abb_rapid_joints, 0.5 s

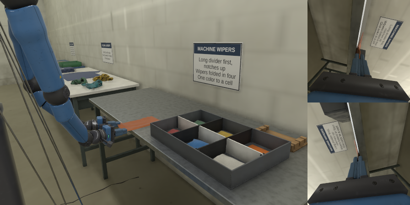R joints -48 10 26 -131 -58 64, 472 1 6, 99 13 -11, -11 0 -99, 3. L joints -23 -6 50 -162 -40 79, 475 101 14, 98 -18 -12, 12 0 99, 3. Torso joints 815. Base. Camera 59 -1094 512, 47 84 -29, 87 -50 -5
T_ROB_R: MoveAbsJ [-47.5,9.8,26.2,-130.8,-57.7,64.4], vmax, fine, tool0;
T_ROB_R: g_MoveTo 2.7;
T_ROB_L: MoveAbsJ [-22.5,-6.2,50.4,-161.6,-40.4,78.7], vmax, fine, tool0;
T_ROB_L: g_MoveTo 2.8;
Set_torso [815.2];
Set_base [0.0,0.0,0.0];

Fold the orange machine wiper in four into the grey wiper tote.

T_ROB_R: g_MoveTo 0.0;
T_ROB_L: MoveAbsJ [-23.1,-5.3,47.4,-161.5,-42.4,79.1], vmax, fine, tool0;
T_ROB_L: g_MoveTo 0.6;
Set_base [0.0,-0.1,0.0];
